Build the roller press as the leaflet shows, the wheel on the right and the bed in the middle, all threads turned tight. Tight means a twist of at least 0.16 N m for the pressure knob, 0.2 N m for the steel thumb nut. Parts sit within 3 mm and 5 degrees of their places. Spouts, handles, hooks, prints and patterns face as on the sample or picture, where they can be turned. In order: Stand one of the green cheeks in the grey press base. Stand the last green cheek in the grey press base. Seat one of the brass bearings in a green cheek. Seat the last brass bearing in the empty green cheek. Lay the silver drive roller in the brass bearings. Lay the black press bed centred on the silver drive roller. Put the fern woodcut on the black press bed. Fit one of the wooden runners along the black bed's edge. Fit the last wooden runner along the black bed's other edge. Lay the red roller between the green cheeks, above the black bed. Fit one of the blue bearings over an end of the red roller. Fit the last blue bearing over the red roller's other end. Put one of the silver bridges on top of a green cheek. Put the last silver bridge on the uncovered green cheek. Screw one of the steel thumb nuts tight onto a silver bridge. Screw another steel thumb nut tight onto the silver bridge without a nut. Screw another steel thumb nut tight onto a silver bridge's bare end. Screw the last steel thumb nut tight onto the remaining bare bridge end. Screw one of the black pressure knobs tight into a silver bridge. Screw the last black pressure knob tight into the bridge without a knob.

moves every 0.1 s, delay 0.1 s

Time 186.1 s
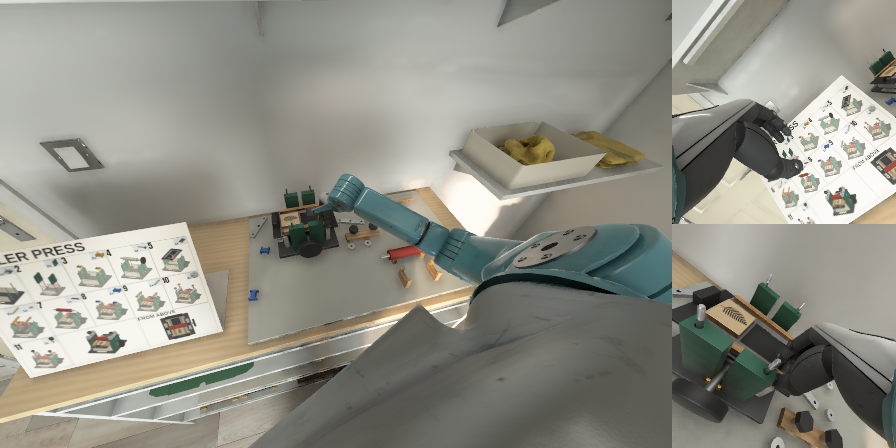C547 R492631375490599499478499598007t515534624i525555626m507557626e566595315 L379581271491588546517547413040t515481624i524425625m506426625e392571159 E464547

R498500496
R498501496
R497501498
R498501500
R499502501
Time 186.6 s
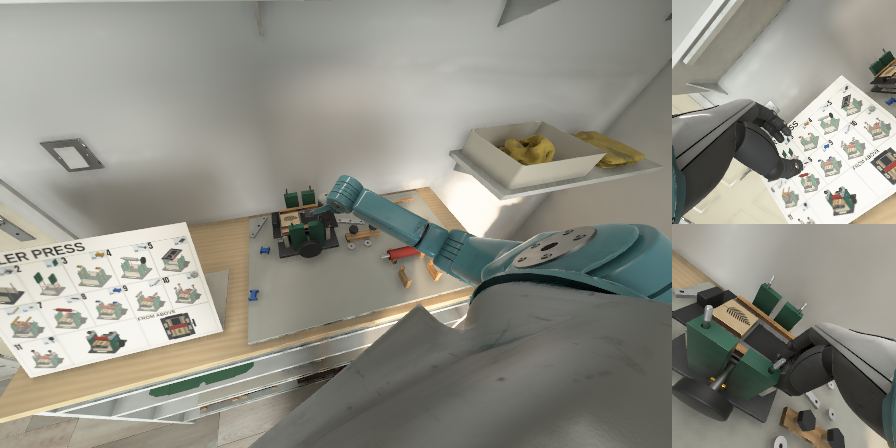C547 R492632374490599499479499598007t516534624i525556626m506556626e565595314 L379581271491588546517547413040t515481624i524425625m506426625e392571159 E464547

hold
R500502500
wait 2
Rt502511497i498493498m500497499
R500502500500499500500t501504499i499498499m500499499
Rt500499500i500501500m500501500
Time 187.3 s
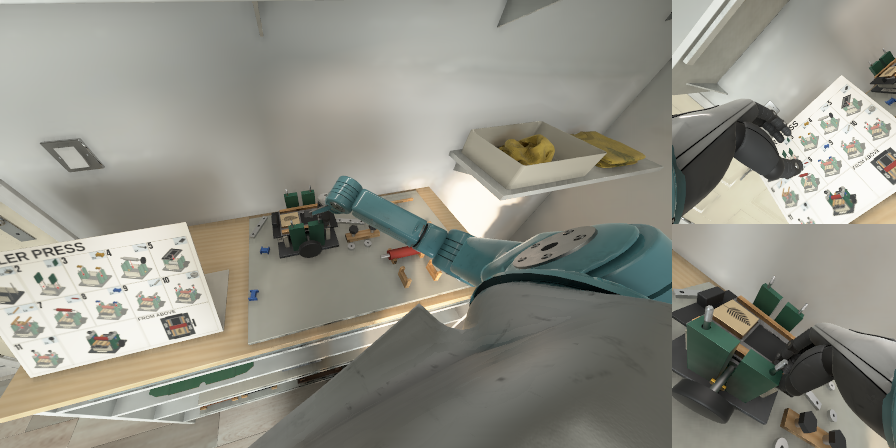C547 R491632374490599499478499598008t515533625i524556626m507556625e565596314 L379581271491588546517547413040t515481624i524425625m506426625e392571159 E464547

R500501499t500499500i500501500
R500499499500501500500t500499500i500502500m500502501
R500497500t500498500i500503500m500503501
R500494500t500495500i500507500m500508500
R500492500i500507500
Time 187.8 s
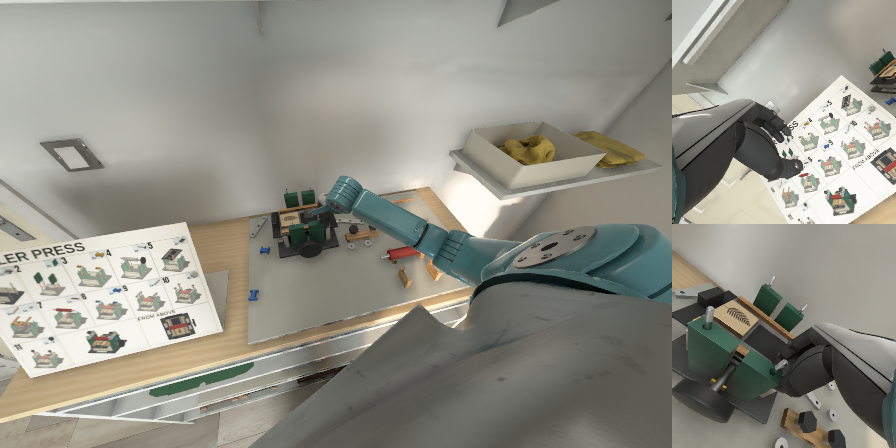C547 R491631374490599499478498598014t515531625i524559626m507559626e565596314 L379581271491588546517547413040t515481624i524425625m506426625e392571159 E464547

R500489500t500497500m500504500
R500487500i499502500m500501500
R500488501
R500491501
R500495500
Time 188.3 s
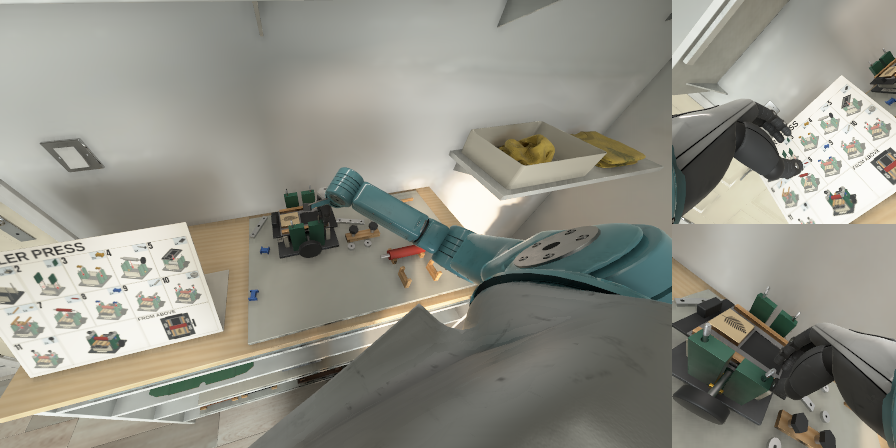C547 R491626374489599499478498598023t515527625i524565626m507565625e565594316 L379581271491588546517547413040t515481624i524425625m506426625e392571159 E464547

Rt500501500
Ri500499500
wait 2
R511503497500500499500t500495500i500505500m500505500
R523505494t500489500i500511500m500511500
R536508491500499498500i500512500m500511500
